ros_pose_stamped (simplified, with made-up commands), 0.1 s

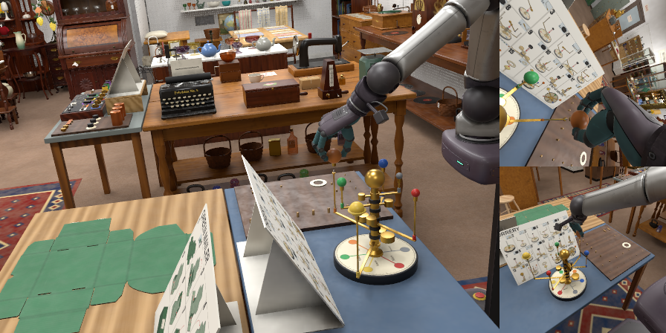R 534 173 260, 0 -34 -94, 100 -1 0, 32, tips 15 22 124, 24 69 125, 6 68 125, -10 43 56, -22 42 51. Base. Camera 773 1422 736, -1 -93 -36, -99 5 -9
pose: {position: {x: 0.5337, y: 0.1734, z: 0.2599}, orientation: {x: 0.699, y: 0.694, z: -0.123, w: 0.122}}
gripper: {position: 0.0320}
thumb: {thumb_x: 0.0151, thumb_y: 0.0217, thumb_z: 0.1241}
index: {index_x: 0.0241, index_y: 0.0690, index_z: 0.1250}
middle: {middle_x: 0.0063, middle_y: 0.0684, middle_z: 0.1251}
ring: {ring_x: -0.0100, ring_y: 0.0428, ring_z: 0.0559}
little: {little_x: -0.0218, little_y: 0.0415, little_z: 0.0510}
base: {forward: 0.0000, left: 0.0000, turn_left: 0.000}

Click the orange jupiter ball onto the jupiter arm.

pose: {position: {x: 0.5344, y: 0.1740, z: 0.2565}, orientation: {x: 0.696, y: 0.693, z: -0.139, w: 0.124}}
gripper: {position: 0.0175}
thumb: {thumb_x: 0.0156, thumb_y: 0.0301, thumb_z: 0.1228}
index: {index_x: 0.0234, index_y: 0.0641, index_z: 0.1239}
middle: {middle_x: 0.0063, middle_y: 0.0656, middle_z: 0.1242}
ring: {ring_x: -0.0101, ring_y: 0.0430, ring_z: 0.0555}
little: {little_x: -0.0214, little_y: 0.0414, little_z: 0.0517}
base: {forward: 0.0000, left: -0.0001, turn_left: -0.001}
